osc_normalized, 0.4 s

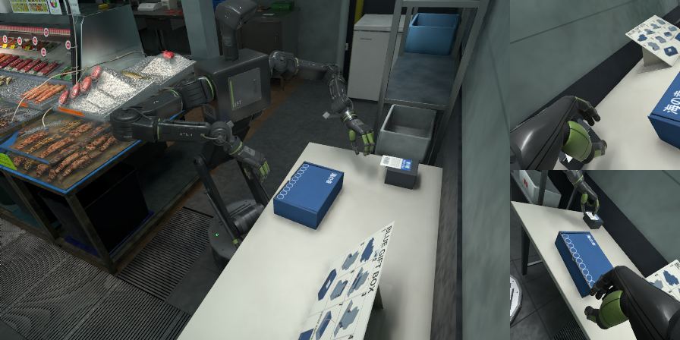R 383 -192 166, -1 0 -100, 65 76 -1, 20, tips 15 29 125, 21 64 126, 4 65 125, -13 65 122, -27 67 109. L 526 251 130, 41 -17 -90, -90 11 -43, 35, tips 15 -22 124, 23 -72 125, 6 -71 125, -10 -40 65, -22 -39 59. Base. Camera 1116 -714 870, -65 46 -60, 62 78 -7

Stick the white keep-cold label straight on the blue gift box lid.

[0.017, -0.257, 0.037, 0.005, -0.018, 0.256, 0.58, 0.000, 0.000, 0.000, 0.000, 0.000, 0.000, 0.000, 0.000, 0.000, 0.000, 0.000, 0.000, 0.000, 0.000, 0.000, 0.001, 0.182, -0.024, 0.099, -0.240, 0.369, 0.29, -0.009, 0.055, 0.013, 0.000, -0.018, 0.012, 0.000, -0.025, 0.012, 0.000, 0.003, 0.012, -0.003, 0.003, 0.012, 0.000, 0.000, 0.000]
